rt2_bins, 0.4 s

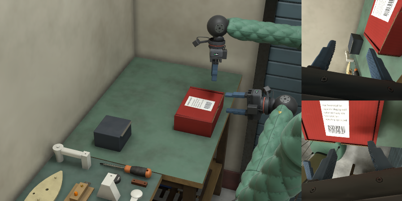R 662 -400 980, -10 19 -98, 46 -86 -21, 60. L 529 -268 965, 96 24 -14, -14 -4 -99, 60. Camera -7 1067 1902, 47 -69 -55, -83 -56 0

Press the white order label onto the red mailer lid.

0 128 127 129 128 128 128 116 128 128 128 128 128 128 115
